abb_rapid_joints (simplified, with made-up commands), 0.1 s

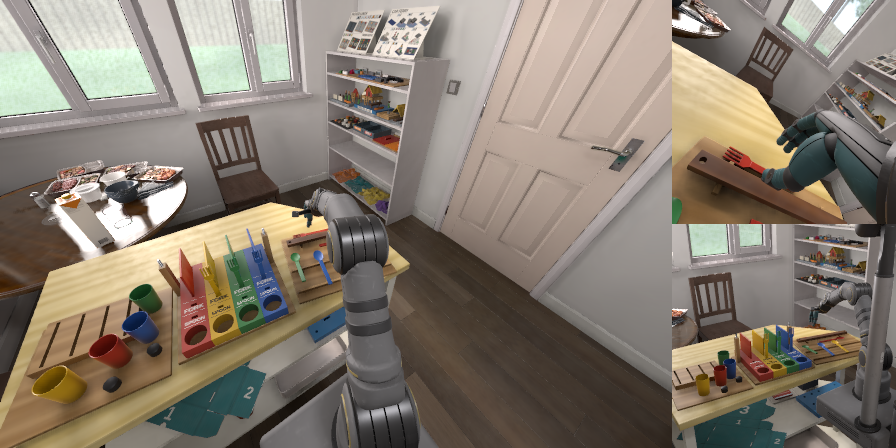R joints 23 35 3 81 21 18 -14, 639 -179 119, 21 12 -97, 91 -38 15, 34, tips 13 16 104, 18 63 105, 3 63 105. Torso joints 477. Base. Head -33 39. Camera 11 111 660, 65 -43 -63, -55 -83 0
MoveAbsJ [23.3,35.3,2.6,81.5,21.4,18.3,-13.9], v10, fine, tool0;
g_MoveTo 34.4;
Set_thumb [12.5,15.8,104.3];
Set_index [18.0,63.0,105.1];
Set_middle [3.0,62.6,105.4];
Set_torso [477.2];
Set_base [0.0,0.0,0.0];
Set_head [-33.4,39.4];

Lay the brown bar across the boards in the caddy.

MoveAbsJ [26.1,43.6,1.5,68.4,16.5,30.2,-20.4], v600, fine, tool0;
g_MoveTo 34.3;
Set_thumb [12.7,15.2,104.3];
Set_middle [3.0,62.7,105.4];
Set_base [0.0,-0.1,0.0];
